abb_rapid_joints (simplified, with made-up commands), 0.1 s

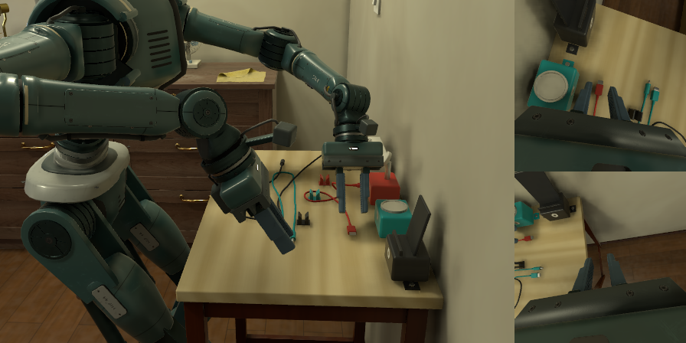R joints 87 106 -100 133 -115 52 31, 360 -409 134, 52 2 -85, 5 -100 0, 26. L joints 75 3 -93 67 -87 52 -31, 491 -144 51, 0 -53 -85, -100 -2 0, 30. Torso joints 372. Base. Camera 359 -1059 496, -5 92 -38, 100 4 -2
T_ROB_R: MoveAbsJ [86.8,106.5,-100.1,133.1,-114.5,51.9,31.5], v10, fine, tool0;
T_ROB_R: g_MoveTo 26.4;
T_ROB_L: MoveAbsJ [74.5,3.2,-93.4,67.0,-86.5,51.5,-30.6], v10, fine, tool0;
T_ROB_L: g_MoveTo 29.9;
Set_torso [372.1];
Set_base [0.0,0.0,0.0];

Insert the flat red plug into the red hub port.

T_ROB_L: MoveAbsJ [74.0,3.0,-93.6,66.5,-86.8,51.1,-30.9], v20, fine, tool0;
Set_base [0.2,0.0,0.0];
